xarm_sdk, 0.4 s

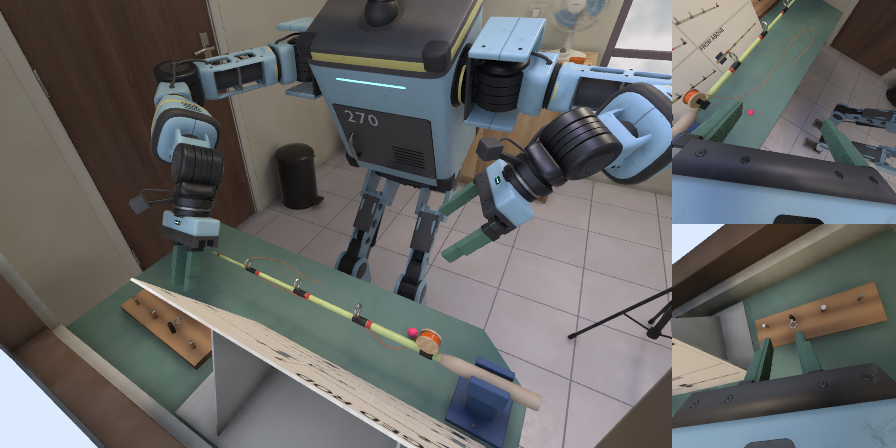R 666 -100 103, 56 14 -82, -5 -98 -20, 32. L 402 281 189, 25 -62 -74, -93 -37 -1, 110. Base. Camera 874 391 562, -64 -46 -61, -55 84 -5
right.set_servo_cartesian([666.5, -100.2, 102.5, -166.0, -32.5, -10.7])
right.set_gripper_position(249)
left.set_servo_cartesian([402.3, 280.9, 188.7, -179.2, -42.1, -68.8])
left.set_gripper_position(850)
base.move(0.0, 0.0, 0.0)

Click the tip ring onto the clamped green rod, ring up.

right.set_servo_cartesian([700.3, -106.3, 80.4, -178.0, -42.7, 6.3])
left.set_servo_cartesian([402.3, 280.7, 188.8, -179.2, -42.1, -68.8])
